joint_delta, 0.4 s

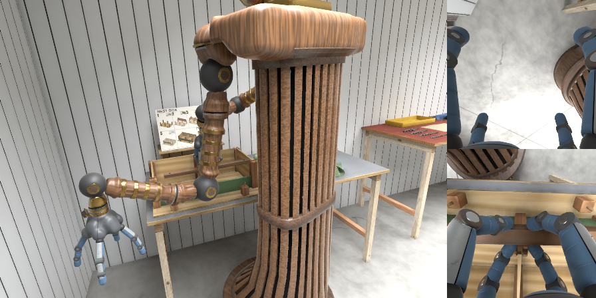R joints 1 65 -99 121 63 -97 95, 318 165 220, 3 -1 -100, 90 44 3, 43, tips 0 -32 177, 27 -2 178, -2 31 177, -28 3 178. L joints 84 6 -4 108 1 -114 73, 160 721 78, 0 0 -100, 89 -45 0, 195, tips 0 110 179, 110 0 179, 0 -110 179, -110 0 179. Torso joints 457. Base. Camera -696 828 683, 76 -58 -30, -62 -78 -7

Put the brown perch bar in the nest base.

R498494493494490505499485t500508497i486512493m511491496r516488492 B500500500
